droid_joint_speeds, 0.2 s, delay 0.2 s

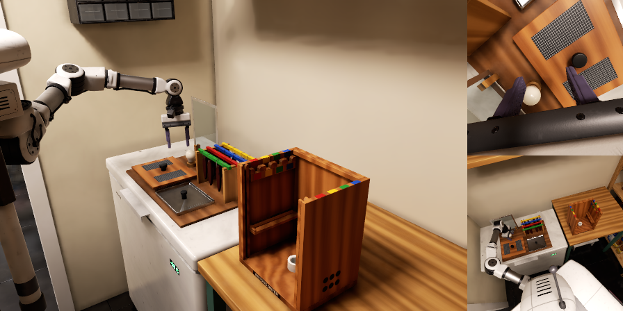R joints -34 109 109 76 58 78 101, 829 -43 986, -10 -11 -99, -71 71 -1, 62. Torso joints 687. Base. Camera -208 -1011 1504, 77 52 -38, 55 -83 -3

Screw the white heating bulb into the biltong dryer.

[0.13, -0.05, 0.06, -0.21, 0.10, 0.00, 0.11, 0.44, 0.000, 0.000, 0.000, 0.00]
